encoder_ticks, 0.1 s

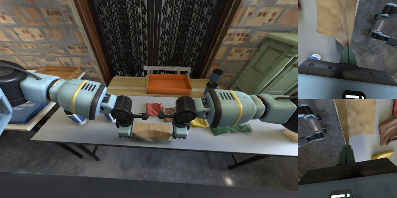R joints 106 33 -104 116 80 -76 -6, 399 -116 140, 0 1 -100, 100 0 0, 2. L joints 118 29 -119 117 85 -65 -4, 393 116 137, 0 0 -100, -100 1 0, 2. Torso joints 461. Base. Head 3 45. Camera 160 4 630, 71 4 -71, 5 -100 0
3254,2426,862,3362,2958,1179,1982,2,3388,2381,699,3374,3017,1311,2004,2,461,0,0,2048,2083,2560

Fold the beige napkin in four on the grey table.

3242,2430,849,3400,2930,1184,2021,5,3381,2381,685,3413,2983,1319,2051,0,459,0,0,2048,2083,2561
